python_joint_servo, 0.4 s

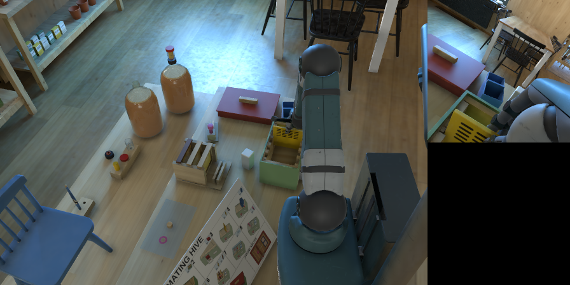R joints 89 45 117 -23 22, 98 -547 976, 23 -10 -97, -28 -96 3, 1, tips 15 39 125, 21 55 126, 5 56 125. Torso joints 796. Base. Camera 206 508 2065, 12 -66 -74, -99 -9 -8
arm.servo_j([1.551, 0.782, 2.036, -0.393, 0.380])
arm.gripper.move(0.001)
arm.move_thumb(0.015, 0.039, 0.125)
arm.move_index(0.021, 0.055, 0.126)
arm.move_middle(0.005, 0.056, 0.125)
torso.move(0.796)
base.move(0.000, 0.000, 0.000)

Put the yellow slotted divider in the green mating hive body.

arm.servo_j([1.551, 0.915, 1.981, -0.474, 0.381])
arm.gripper.move(0.000)
arm.move_thumb(0.016, 0.053, 0.120)
arm.move_index(0.020, 0.045, 0.122)
arm.move_middle(0.005, 0.051, 0.122)
